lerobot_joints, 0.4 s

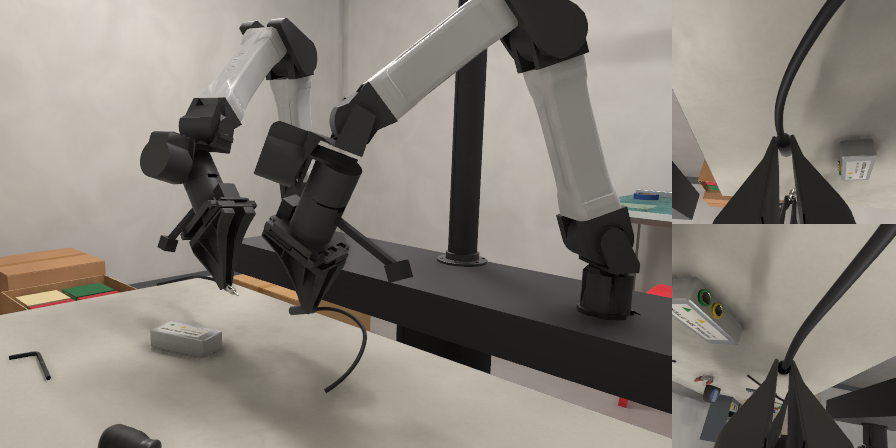R joints 16 11 122 29 50 -72, 373 -131 868, 4 68 -74, -99 -4 -9, 9. L joints 38 19 109 31 68 -34, 342 33 865, 3 -49 -87, 97 22 -9, 11. Camera 844 609 1100, -68 -72 -16, -73 69 1
{"right_j1.pos": 15.9, "right_j2.pos": 11.5, "right_j3.pos": 122.1, "right_j4.pos": 29.2, "right_j5.pos": 50.3, "right_j6.pos": -72.2, "right_grip.pos": 12, "left_j1.pos": 37.5, "left_j2.pos": 19.4, "left_j3.pos": 109.0, "left_j4.pos": 31.3, "left_j5.pos": 68.3, "left_j6.pos": -34.5, "left_grip.pos": 14}

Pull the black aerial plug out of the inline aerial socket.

{"right_j1.pos": 15.4, "right_j2.pos": 11.2, "right_j3.pos": 121.9, "right_j4.pos": 31.5, "right_j5.pos": 54.9, "right_j6.pos": -72.5, "right_grip.pos": 0, "left_j1.pos": 37.4, "left_j2.pos": 19.6, "left_j3.pos": 108.7, "left_j4.pos": 38.3, "left_j5.pos": 71.5, "left_j6.pos": -34.2, "left_grip.pos": 1}
